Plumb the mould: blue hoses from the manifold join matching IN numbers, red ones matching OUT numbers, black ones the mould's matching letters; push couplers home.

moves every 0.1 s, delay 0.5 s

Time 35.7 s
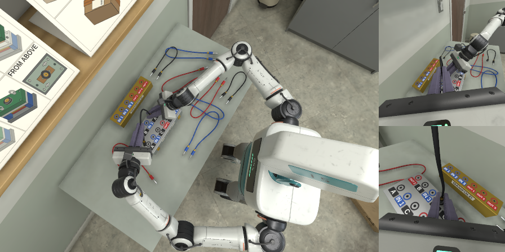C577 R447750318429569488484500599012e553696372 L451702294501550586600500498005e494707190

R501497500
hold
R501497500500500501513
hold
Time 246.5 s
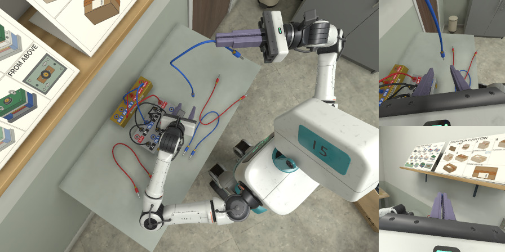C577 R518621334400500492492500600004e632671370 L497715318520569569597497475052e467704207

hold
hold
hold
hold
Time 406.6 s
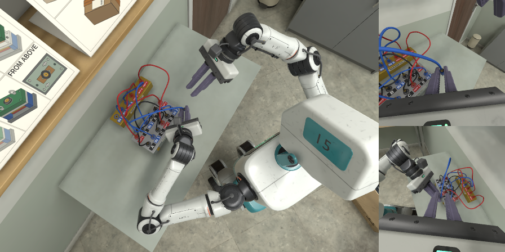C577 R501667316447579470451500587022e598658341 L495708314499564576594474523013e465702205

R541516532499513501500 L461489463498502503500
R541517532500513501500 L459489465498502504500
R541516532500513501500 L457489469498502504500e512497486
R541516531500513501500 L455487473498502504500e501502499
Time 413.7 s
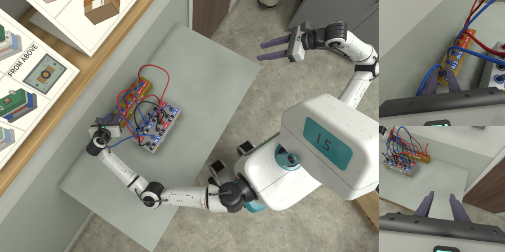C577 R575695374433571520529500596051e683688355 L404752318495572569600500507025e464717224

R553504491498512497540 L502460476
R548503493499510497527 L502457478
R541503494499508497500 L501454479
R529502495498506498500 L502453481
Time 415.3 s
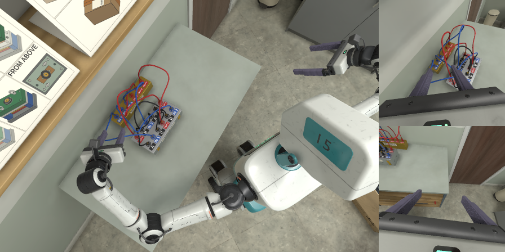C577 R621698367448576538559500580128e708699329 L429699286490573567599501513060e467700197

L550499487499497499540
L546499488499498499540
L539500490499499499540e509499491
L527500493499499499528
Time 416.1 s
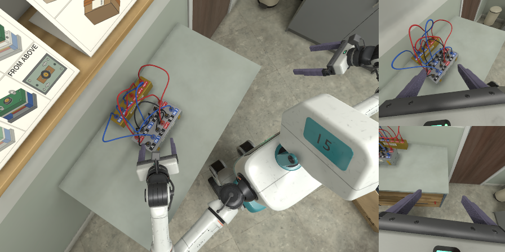C577 R621698367448576538559500580128e708699329 L472698274485576563597501522100e485690171

hold
hold
hold
hold
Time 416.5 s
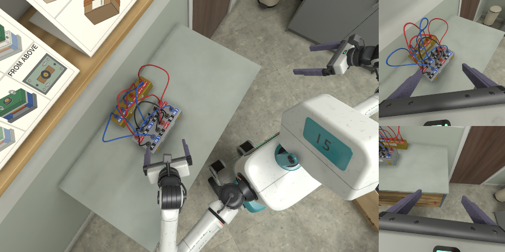C577 R621698367448576538559500580128e708699329 L478698273484577562597501524128e486690170

hold
hold
hold
hold
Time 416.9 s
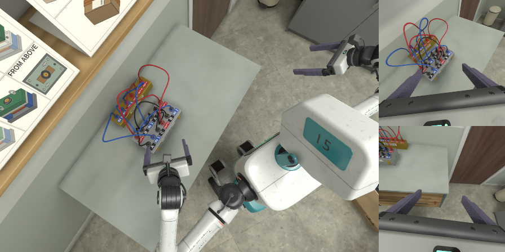C577 R621698367448576538559500580128e708699329 L478698273485577562597500523128e486690170

hold
hold
hold
hold
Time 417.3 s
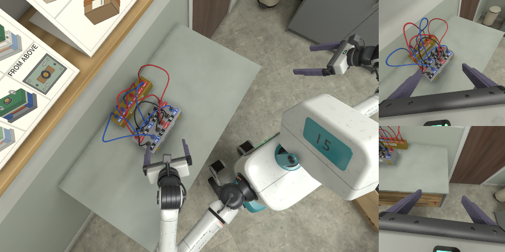C577 R621698367448576538559500580128e708699329 L478698273485577562597500523128e486690170

hold
hold
hold
hold
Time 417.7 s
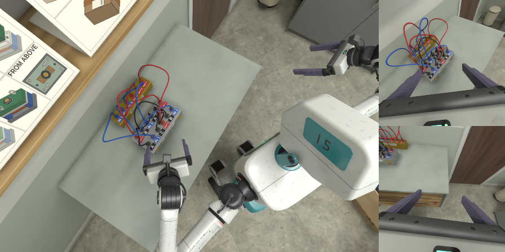C577 R621698367448576538559500580128e708699329 L478698273485577562597500523128e486690170

done
